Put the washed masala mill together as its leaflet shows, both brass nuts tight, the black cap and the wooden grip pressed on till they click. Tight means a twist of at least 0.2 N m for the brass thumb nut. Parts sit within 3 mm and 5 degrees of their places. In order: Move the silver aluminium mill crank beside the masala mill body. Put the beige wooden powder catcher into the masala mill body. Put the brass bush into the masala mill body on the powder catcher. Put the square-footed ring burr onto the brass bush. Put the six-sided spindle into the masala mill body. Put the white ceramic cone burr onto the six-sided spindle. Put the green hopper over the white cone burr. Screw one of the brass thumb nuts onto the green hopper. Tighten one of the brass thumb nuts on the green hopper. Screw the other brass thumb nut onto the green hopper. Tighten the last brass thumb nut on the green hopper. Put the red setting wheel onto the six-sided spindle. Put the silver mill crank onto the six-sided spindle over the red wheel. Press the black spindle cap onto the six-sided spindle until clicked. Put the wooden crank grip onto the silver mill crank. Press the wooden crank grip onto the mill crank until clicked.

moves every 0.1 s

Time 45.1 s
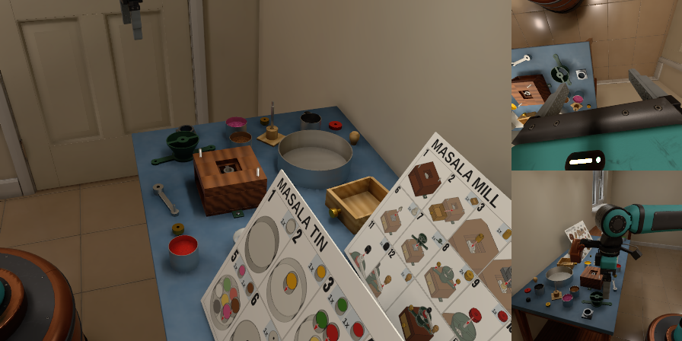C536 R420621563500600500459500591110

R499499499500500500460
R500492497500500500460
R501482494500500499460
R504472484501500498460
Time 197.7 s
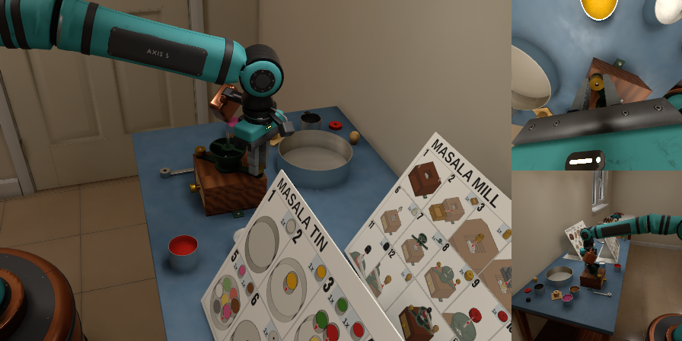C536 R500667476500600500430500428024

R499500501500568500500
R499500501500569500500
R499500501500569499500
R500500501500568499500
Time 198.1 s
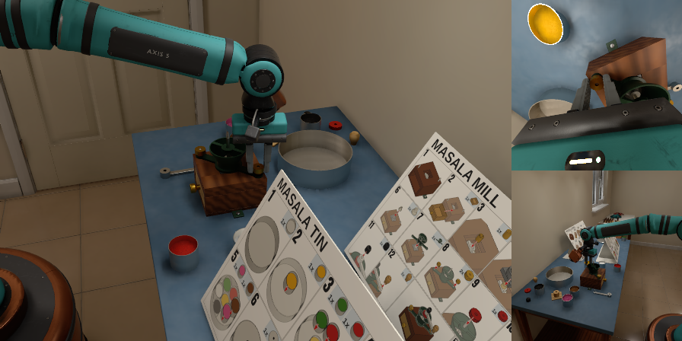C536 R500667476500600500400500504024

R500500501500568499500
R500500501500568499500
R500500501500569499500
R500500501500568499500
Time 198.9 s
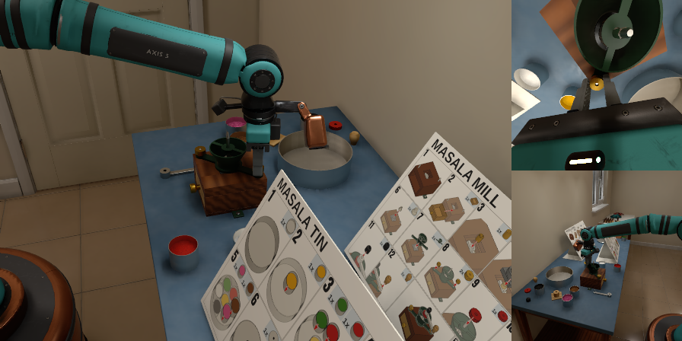C536 R499667476499600500514500599024

R501500500499568499500
R501500500499568499500
R500500500499568499500
R500500500499568499500
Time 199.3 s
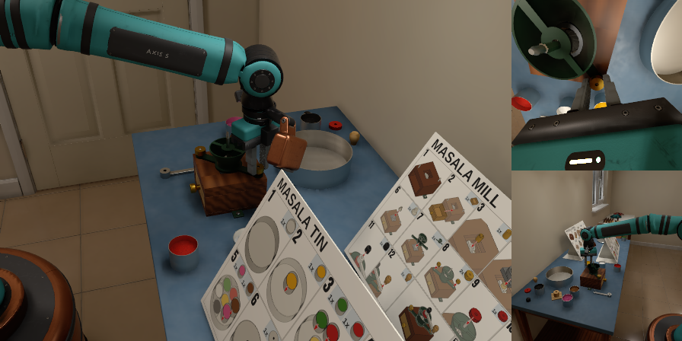C536 R499667477500600500583500556024

R500500500500568500500
R500500500500568500500
R500500500500569500500
R500500500500569500500
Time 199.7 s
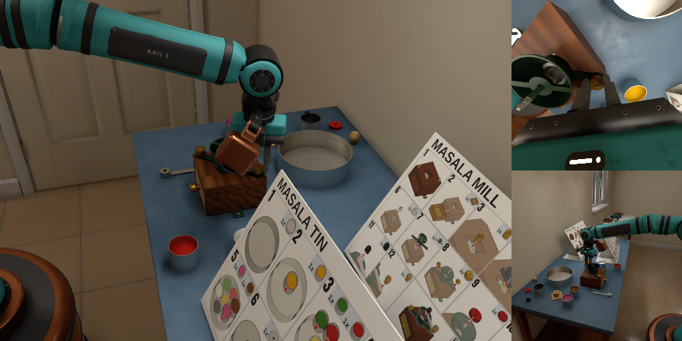C536 R500667477500600500597500477024

R500500500500569500500
R500500500500568500500
R499500500500564500500
R499500500500545500500
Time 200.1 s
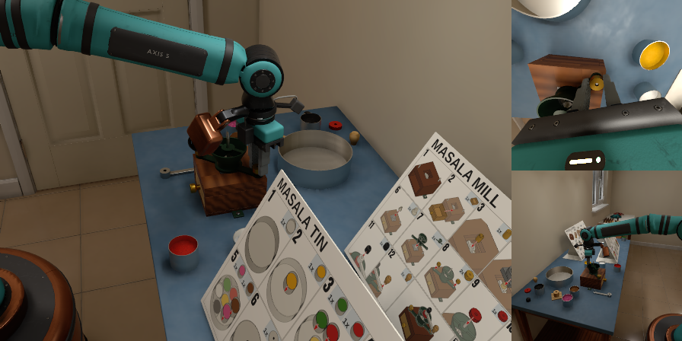C536 R500667476500600500549500413024

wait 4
R499498500
hold
hold
hold
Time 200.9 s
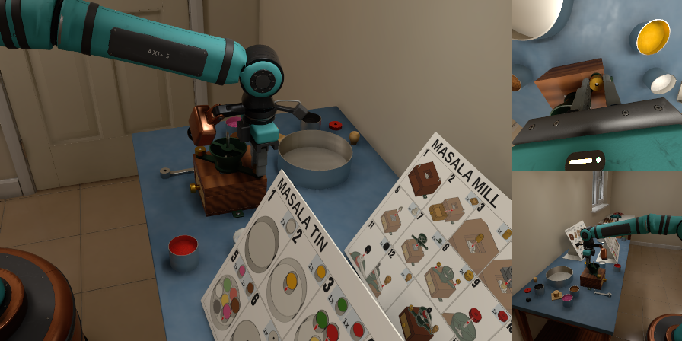C536 R500667476500600500531500405024

R499499500500477500510
R499500500500454500507
R499500501500436500500
R499500501500433500500
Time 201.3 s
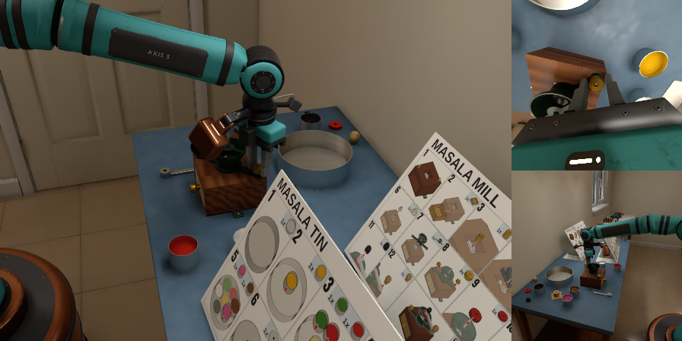C536 R500668476500600500575500434031

R499499501500432499500
R499498500500432499500
R498498500499432499500
R498498500499432500500
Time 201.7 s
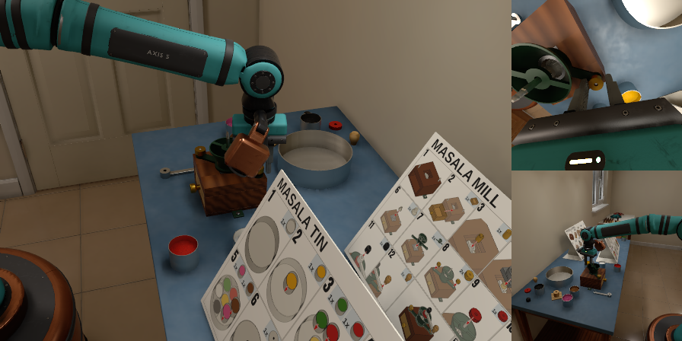C536 R500668476500600500599500512031

R499499501499432500500
R499499501500432500500
R499499501500432500500
R498498500500433500500
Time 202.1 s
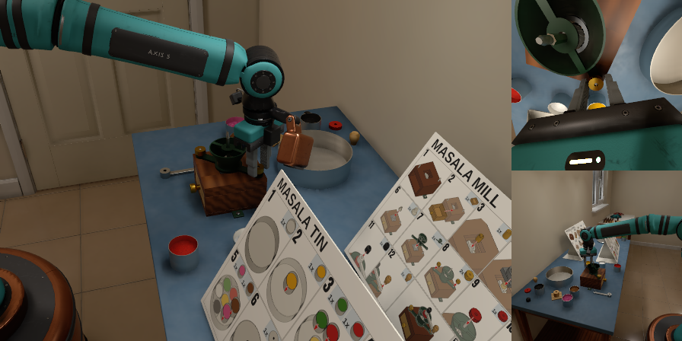C536 R500668476500600499557501582031

R499498500500433500500
R499498500500432500500
R499499500501432500500
R499499500501432500500
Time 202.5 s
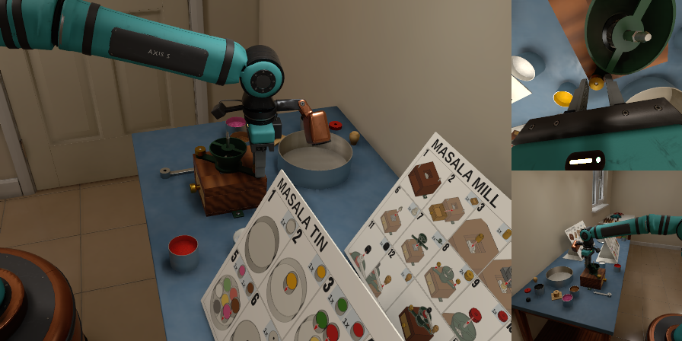C536 R500668476500600499478500597031

R499499500501432500500
R499498501500432500500
R499498501500432500500
R499498501500433500500
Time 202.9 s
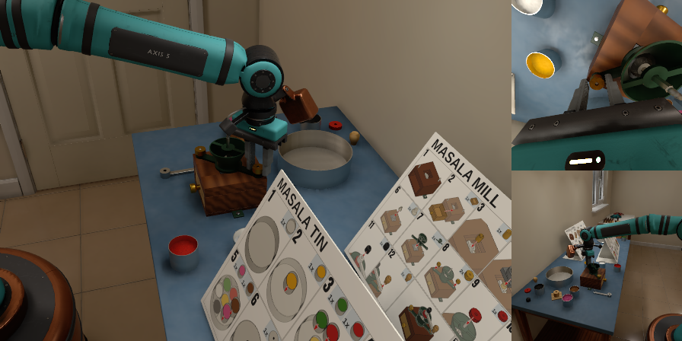C536 R500668477500600499412500548031

R499499500500433500500
R499499500500432500500
R499499500500432500500
R499498500500432501500
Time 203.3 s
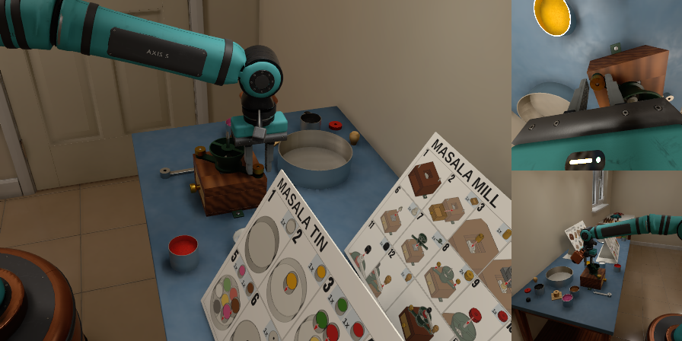C536 R500668476501600499405500467031

R499498500500432501500
R499498501500432501500
R499499501500432500500
R499499501500436500500
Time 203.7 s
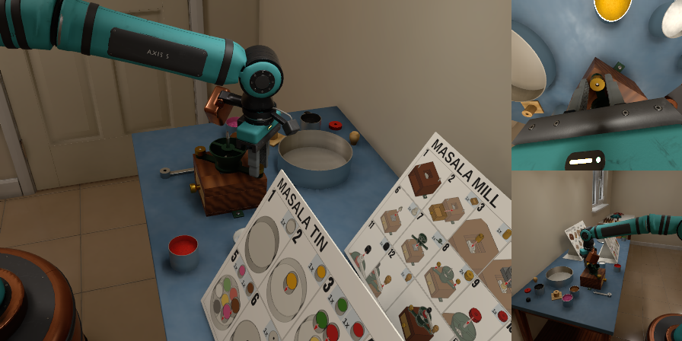C536 R500668476500600500461500408031

R499499500500456500500
R499499500500478501500
hold
hold
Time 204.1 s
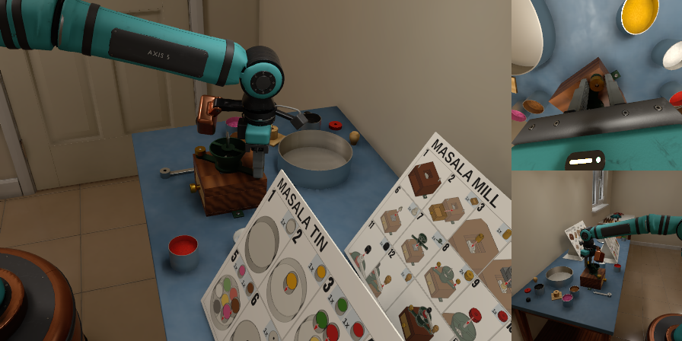C536 R500668476500600500489500401031

hold
R498498501499524499469
R498498501499547499500
R498498501500565499500
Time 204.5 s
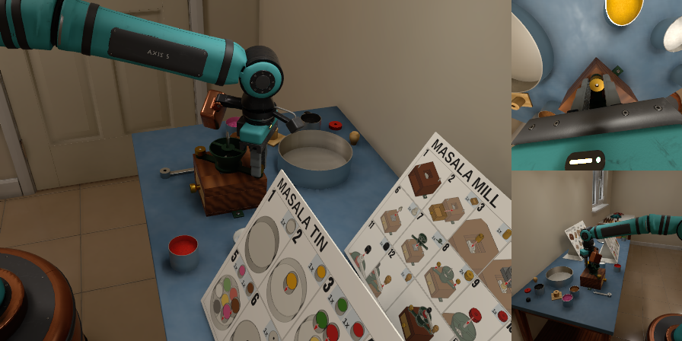C536 R500668476500600499457499410024

R499498501501568500500
R499498501501568500500
R499498501500568500500
R499498501500568499500
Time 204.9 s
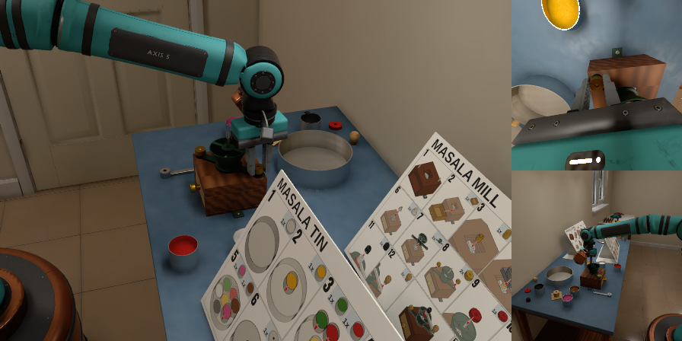C536 R500668476499600499404499471024

R499498502500569499500
R499498502500569499500
R500498502500566499500
R500498502500552499500
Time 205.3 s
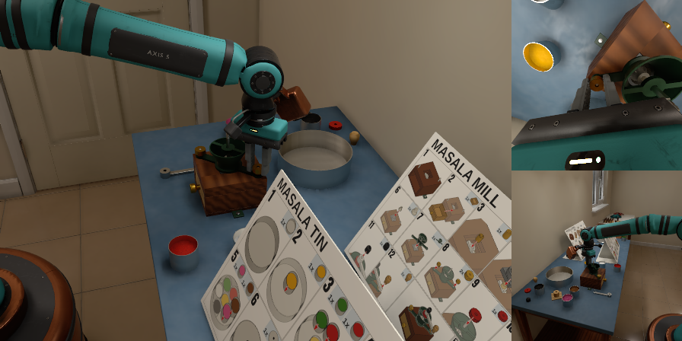C536 R499668476499600500414499551024

R500498502500537499500
R500498501500527499500
R501498501500523499500
R501498501500523499500
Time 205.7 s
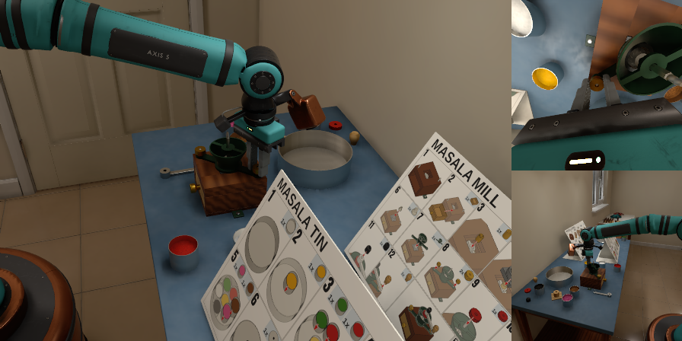C536 R499668476499600500436500577024

R501498501500524499500
R501498502500537499500
R501498501500551499500
R501498501499563499500
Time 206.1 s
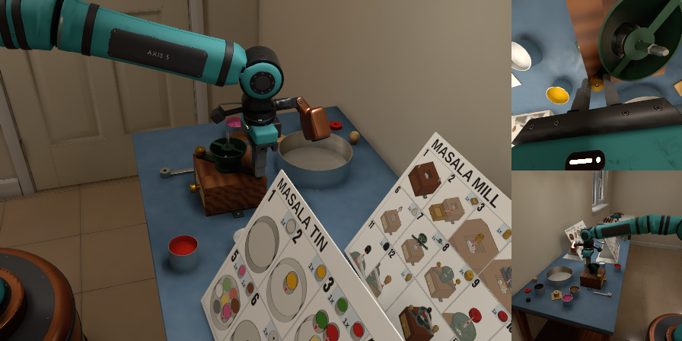C536 R499668476499600500480500598024

R501498501499567499500
R501498501499569499500
R501498501499569499500
R501498500499569499500
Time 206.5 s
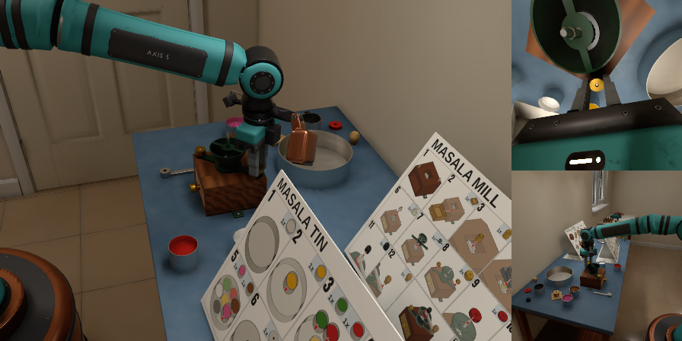C536 R499668477499600500559500581024

R501498500499568499500
R501498500499568499500
R500499500499568499500
R500499500499568500500
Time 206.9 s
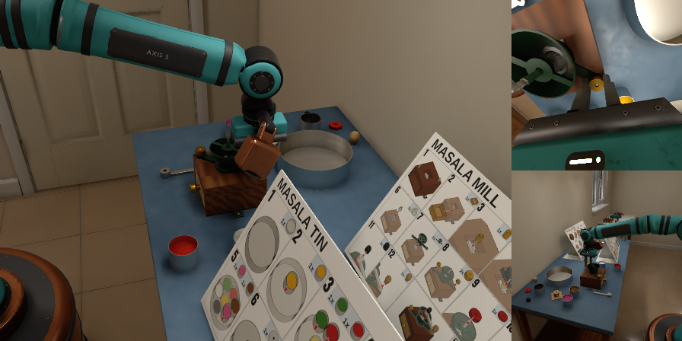C536 R499668477500600500599500510024

R500499500500568500500
R500499500500568500500
R500499499500568500500
R499499500500568500500
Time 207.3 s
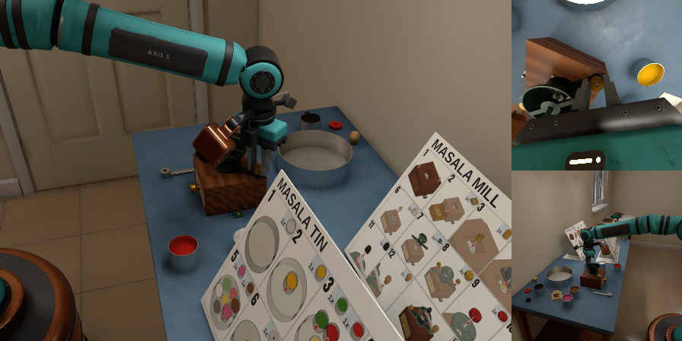C536 R500668477500600500574500433024

R499499500500566500500
R499499500500548500500
hold
hold
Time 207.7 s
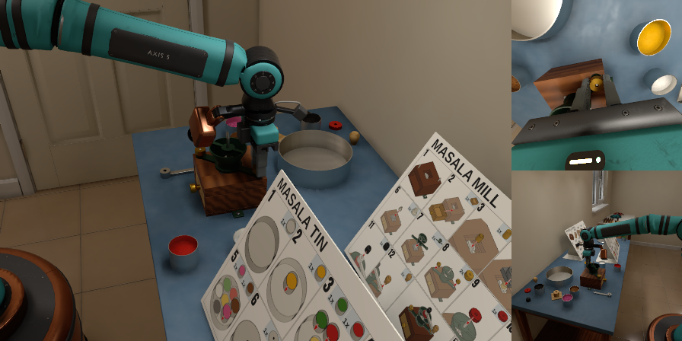C536 R500668476500600500530500405024

hold
hold
R499499500500477500510
R499499500500454500507
R499498500500436500500
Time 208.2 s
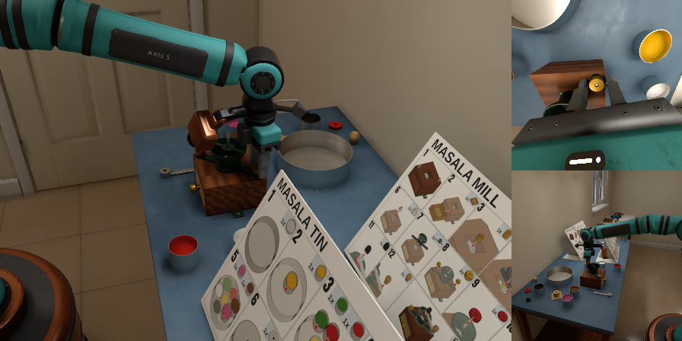C536 R500668476500600500552500414031

R499498501500432500500
R498498501500432500500
R498499501500432499500
R499498500500432499500
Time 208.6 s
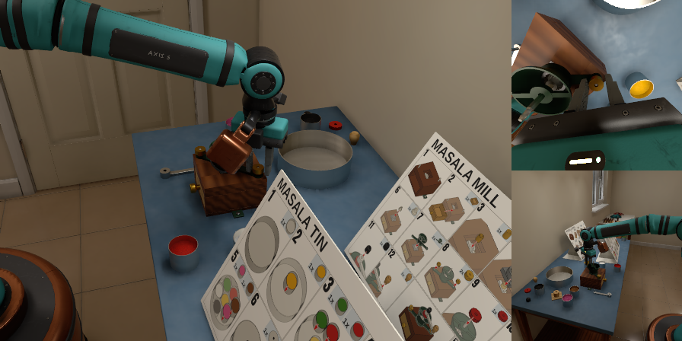C536 R500668476499600500598501481031

R499498500499432499500
R499498500499432500500
R499499501499432500500
R499499501500432500500
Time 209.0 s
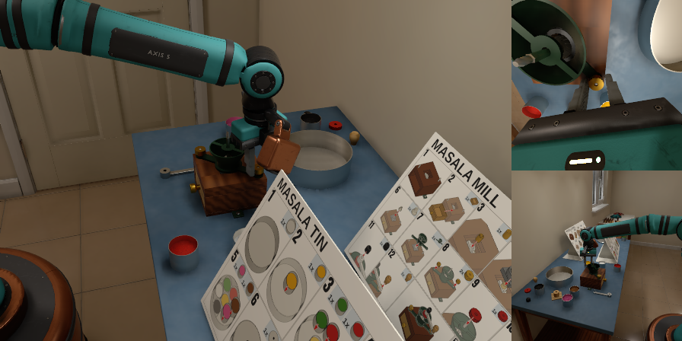C536 R500668476500600499580501560031

R499499500500432500500
R498498500501433500500
R498498500500433500500
R499498500501432500500
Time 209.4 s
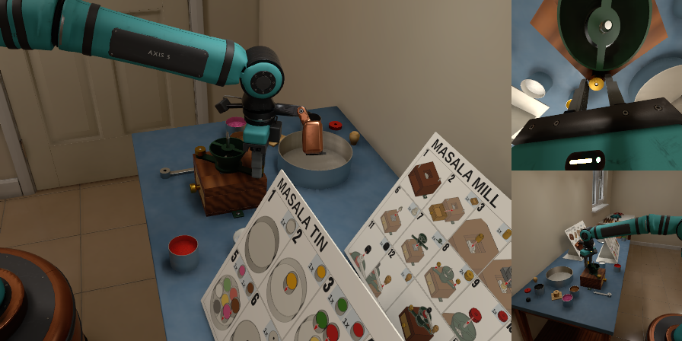C536 R500668476499600500509501600031

R499499501500432500500
R499499500501432500500
R499499501500432500500
R499498500500432500500
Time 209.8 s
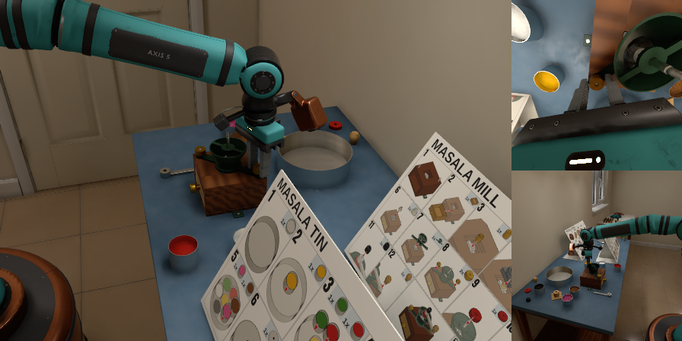C536 R500668476500600499432500573031

R499498501500432500500
R499498500501433500500
R499499500501433500500
R499499500500432500500
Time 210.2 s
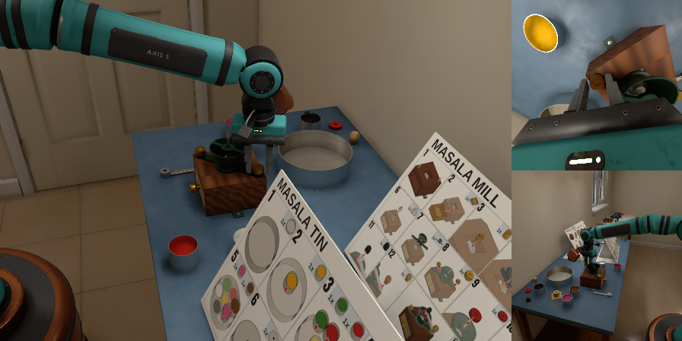C536 R500668476500600500400500499031

R499499501500432500500
R499498501500432501500
R499499500500432501500
R499499500499432500500
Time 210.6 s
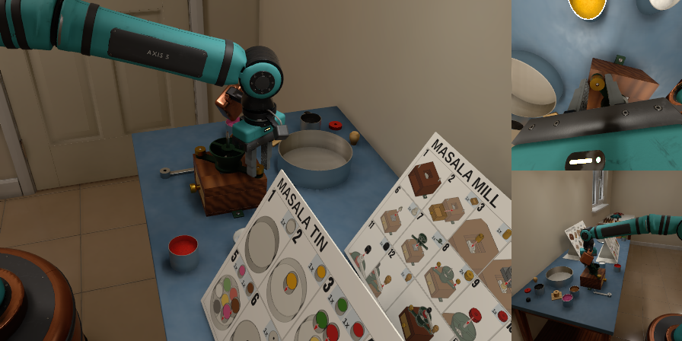C536 R500668476500600500434500425031

R499499500499436500500
R499498501500456500500
R499498501500478501500
hold
